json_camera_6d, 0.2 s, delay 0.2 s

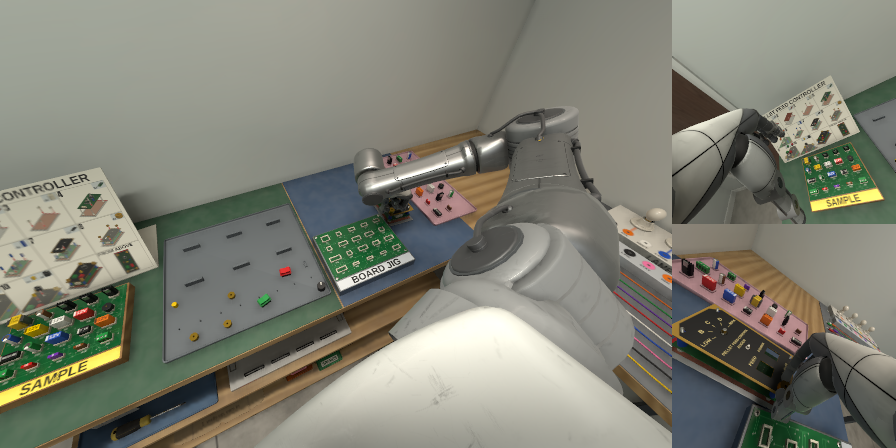R 184 -45 817, 0 66 75, 96 -21 19, 4, tips 17 36 122, 19 65 123, 7 48 68, -11 47 60. L -600 65 237, 0 66 75, 63 58 -51, 104, tips 9 10 133, 25 -112 135, 6 -113 135, -11 -113 131. Base. Head -39 48. Camera 639, 0 -66 -75
{"right": {"position": [0.184, -0.045, 0.817], "rotation": [-0.278, -0.720, 0.636, 0.960, -0.208, 0.186], "gripper": 0.004, "thumb": [0.017, 0.036, 0.122], "index": [0.019, 0.065, 0.123], "middle": [0.007, 0.048, 0.068], "ring": [-0.011, 0.047, 0.060]}, "left": {"position": [-0.600, 0.065, 0.237], "rotation": [0.773, -0.474, 0.421, 0.634, 0.578, -0.514], "gripper": 0.104, "thumb": [0.009, 0.010, 0.133], "index": [0.025, -0.112, 0.135], "middle": [0.006, -0.113, 0.135], "ring": [-0.011, -0.113, 0.131]}, "base": [0.000, 0.000, 0.000], "head": [-0.686, 0.844]}

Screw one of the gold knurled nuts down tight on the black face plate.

{"right": {"position": [0.184, -0.045, 0.817], "rotation": [-0.277, -0.721, 0.635, 0.961, -0.207, 0.185], "gripper": 0.012, "thumb": [0.016, 0.029, 0.122], "index": [0.017, 0.073, 0.124], "middle": [0.007, 0.048, 0.069], "ring": [-0.011, 0.046, 0.061]}, "left": {"position": [-0.600, 0.065, 0.237], "rotation": [0.773, -0.475, 0.420, 0.634, 0.578, -0.514], "gripper": 0.104, "thumb": [0.009, 0.010, 0.133], "index": [0.025, -0.112, 0.135], "middle": [0.006, -0.113, 0.135], "ring": [-0.011, -0.113, 0.131]}, "base": [0.000, 0.000, 0.000], "head": [-0.684, 0.844]}
